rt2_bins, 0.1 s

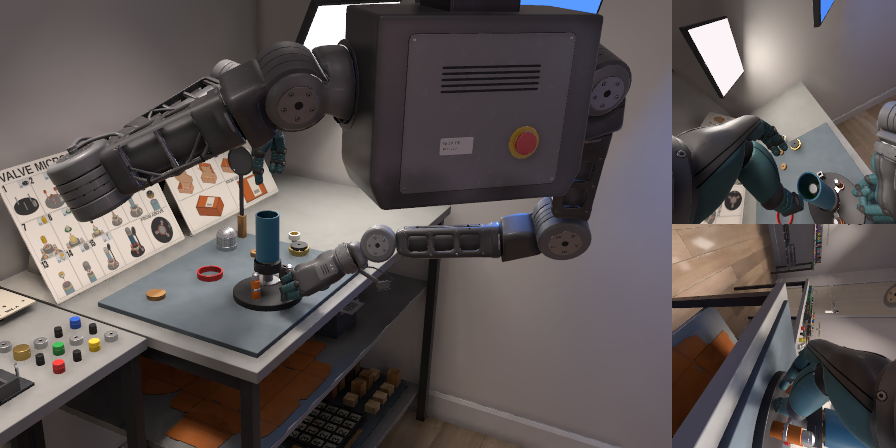R 358 167 37, 67 40 -62, -50 87 2, 5, tips 14 33 124, 15 61 125, 6 44 74, -10 40 66. L 416 201 290, 0 1 -100, -80 60 0, 66, tips 15 -6 124, 23 -88 126, 7 -87 126, -10 -41 66. Base. Camera -975 498 738, 89 -28 -37, -29 -96 3

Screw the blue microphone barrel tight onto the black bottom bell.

0 128 128 128 128 128 128 239 128 128 128 128 128 128 128 128 128 128 128 128 129 129 120 128 128 114 78 128 128 128 128 128 128 128 128 128 128 128 128 128 128 128
